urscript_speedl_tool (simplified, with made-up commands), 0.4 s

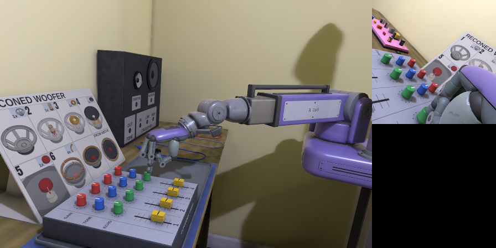R -72 254 584, -31 92 -23, -87 -37 -33, 0, tips 22 45 80, 18 51 120, 6 36 87, -9 32 78, -19 32 71. Camera 332, 2 22 98, 100 -7 0

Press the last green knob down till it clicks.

speedl(in_tool([-0.001, -0.005, 0.008, -0.01, 0.00, 0.00]), a=5)
rq_move(255)
set_thumb([0.000, 0.000, 0.000])
set_index([0.000, 0.000, 0.000])
set_middle([0.000, 0.000, 0.000])
set_ring([0.000, 0.000, 0.000])
set_little([0.000, 0.000, 0.000])
